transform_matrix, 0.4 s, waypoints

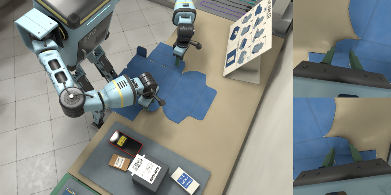R 516 -131 32, -1 9 -100, 5 -99 -9, 46. L 498 200 32, 0 -8 -100, 6 -100 8, 46. Base. Camera 865 -653 1072, -31 44 -84, 83 55 -2
right matrix: 0.999 0.048 -0.006 0.516 0.048 -0.995 0.090 -0.131 -0.001 -0.091 -0.996 0.032; gripper: 0.046
left matrix: 0.998 0.058 -0.003 0.498 0.058 -0.995 -0.080 0.200 -0.008 0.080 -0.997 0.032; gripper: 0.046
base: 0.000 0.000 0.000

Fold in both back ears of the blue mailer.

right matrix: 0.999 0.048 -0.012 0.515 0.049 -0.993 0.109 -0.107 -0.007 -0.110 -0.994 0.064; gripper: 0.045
left matrix: 0.999 0.049 0.002 0.499 0.049 -0.993 -0.106 0.176 -0.003 0.106 -0.994 0.063; gripper: 0.045
